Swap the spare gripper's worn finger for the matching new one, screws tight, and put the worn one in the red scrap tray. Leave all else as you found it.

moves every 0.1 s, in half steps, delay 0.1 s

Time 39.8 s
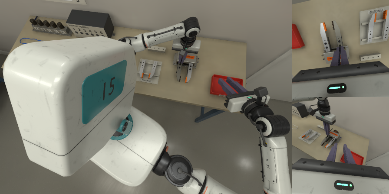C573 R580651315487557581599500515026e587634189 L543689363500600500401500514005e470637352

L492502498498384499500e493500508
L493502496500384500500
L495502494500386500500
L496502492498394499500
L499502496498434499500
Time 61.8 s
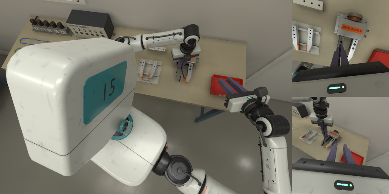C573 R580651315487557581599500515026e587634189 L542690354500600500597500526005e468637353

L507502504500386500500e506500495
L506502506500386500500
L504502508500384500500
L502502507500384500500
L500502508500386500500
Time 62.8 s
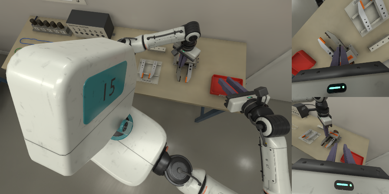C573 R580651315487557581599500515026e587634189 L543690358500600500421500561005e470638352

L493502502498384499500
L492502500498386499500e492512506
L492502498500386500500e492508506
L493502496500386500500e494510505
L494502494500384500500e495514503
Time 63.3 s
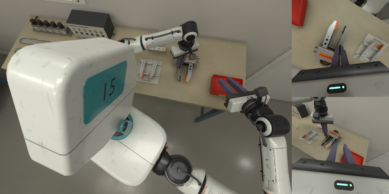C573 R580651315487557581599500515026e587635189 L541690358500600500410500455005e468641353

L495502494500392500500e498516499
L497502495500434500500
hold
hold
hold
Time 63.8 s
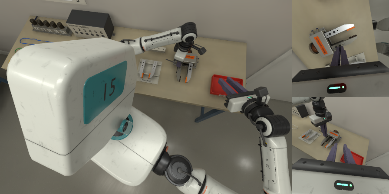C573 R580651315487557581599500515026e587635189 L540689357500600501454500411005e468643353

L502494501498516499500
L502486501498536499500
L505488504500568500500
L507496504500598500500
L507498504500610500500e503482499
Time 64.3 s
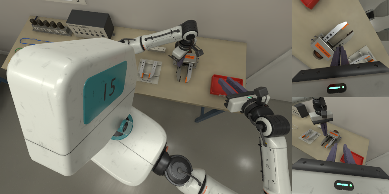C573 R580651315487557581599500515026e587635189 L540688358500600500423500436005e468642353

L507498504501612498500e499482502
L508500502501612498500
L507500498500612500500
L508500496502612501500
L508500496502612501500
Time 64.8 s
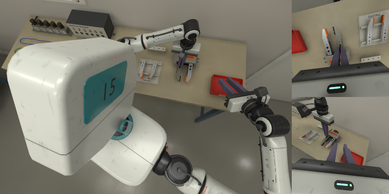C573 R580651315487557581599500515026e587635189 L542688358500600500408500538005e469638352

L506500495500612500500
L504500493500612500500e500490500
L502500492500612500500e502488501
L502498492500610500500e501494498
L500500492500610500500e497498501
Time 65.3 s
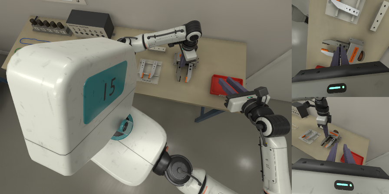C573 R580651315487557581599500515026e587634189 L544688356500600500490500600005e470636351

L498500493500612500500e494498505
L495500494500612500500
L495500494500612500500
L494500494500612500500
Re500502500 L492500498500612500500e489494509
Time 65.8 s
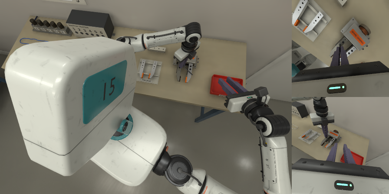C573 R580651315487557581599500515026e587634189 L543688354500600500583500555005e470636352

L492500500500612500500e487494508
L492498500500612500500e487496508
L493500502500612500500e492500506
L492500504500612500500
L494500505500612500500
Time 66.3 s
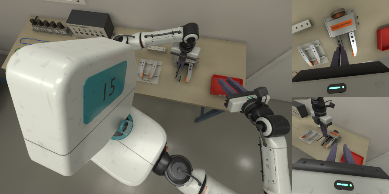C573 R580651315487557581599500515026e587634189 L541688355500600500588500452005e467635354

L494500505500604500500
L497508503500562500500e497498503
L499514502500512500500e497502503
L503510499500454500500e501504498
L506506495500408500500e503506497
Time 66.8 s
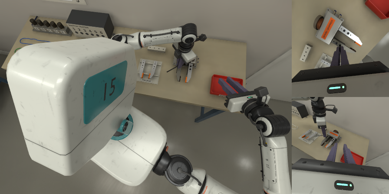C573 R580650315487557581599500515026e587634189 L540689355500600500552500414005e466635355

L508502494500388500500
L508502496500384500500
L509502499501386498500e508502496
L508502500501386498500e505498497
L508502500500384500500
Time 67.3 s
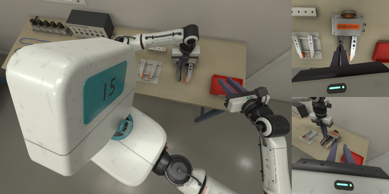C573 R580651315487557581599500515026e587634189 L542689354500600500600500504005e468636354

L508502502498384499500
L507502504498386499500
L506502506500386500500
L504502508500386500500e505498497
L502502507500386500500
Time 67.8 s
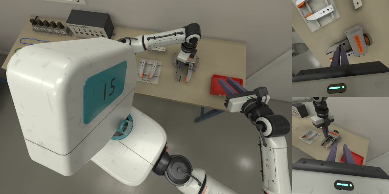C573 R580651315487557581599500515026e587634189 L543689355500600500540500592005e470637352

L500502508500384500500
L500502508500384500500
L498502508500386500500
L496502505500386500500e495504503
L494502505500384500500
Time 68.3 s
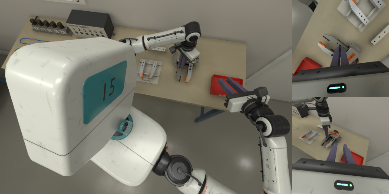C573 R580651315487557581599500515026e587634189 L543689358500600500436500577005e470638351

L492502504498384499500
L491502501498386499500
L492502500500386500500e492508506
L492502498500386500500
L493502496500386500500
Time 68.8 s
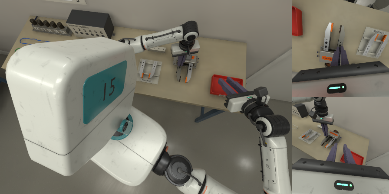C573 R580651315487557581599500515026e587634189 L541689358500600500403500476005e469640353

L494502494500384500500
L495502494498392499500
L497502495498436499500
L501502498500478500500
hold
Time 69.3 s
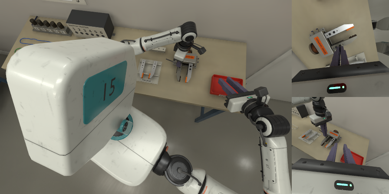C573 R580651315487557581599500515026e587634189 L540689357500600500454500411005e468644353

hold
L502494501500518500500e497486503
L502486501500538500500
L505488504501570498500
L506496506500598500500
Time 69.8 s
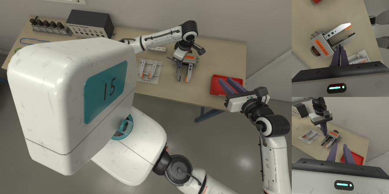C573 R580651315487557581599500515026e587634189 L540688357500600500437500423005e468642353

L506498506500608500500
L508500500500612500500
L506500500500612500500
L508500500500612500500e508484496
L509498499500612500500e506484495
